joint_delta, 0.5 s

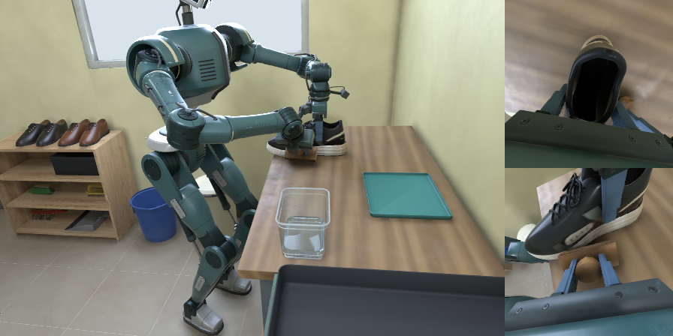R joints 66 36 -85 98 -77 51 -49, 417 0 49, -12 68 -72, 99 14 -3, 37. L joints 68 31 -74 100 -108 99 85, 444 112 74, -1 2 -100, 34 -94 -3, 70. Torso joints 373. Base. Camera 853 -1054 517, -46 78 -42, 87 48 -7

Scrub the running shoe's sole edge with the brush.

R478323586161628579287463 L497500504500499492515491 B500500500
